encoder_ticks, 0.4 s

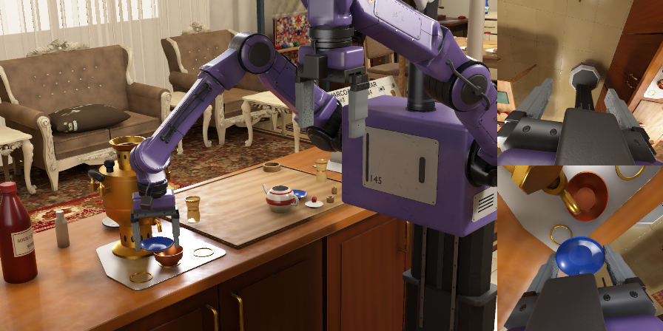R joints 143 13 -13 94 11 -54 122, 515 -396 1027, 0 0 -100, -83 56 0, 79. L joints 139 -3 20 23 57 -159 81, 561 171 1409, 0 0 -100, 0 -100 0, 94. Torso joints 825. Base. Camera 1406 888 1684, -65 -70 -29, -73 69 -3
3670,2201,1897,3120,2177,1431,3436,79,3635,2015,2276,2313,2698,244,2969,94,825,0,0,2048

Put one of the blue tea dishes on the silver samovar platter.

3587,2237,1888,2999,2198,1396,3462,76,3635,2016,2276,2315,2698,244,2968,94,825,0,0,2048
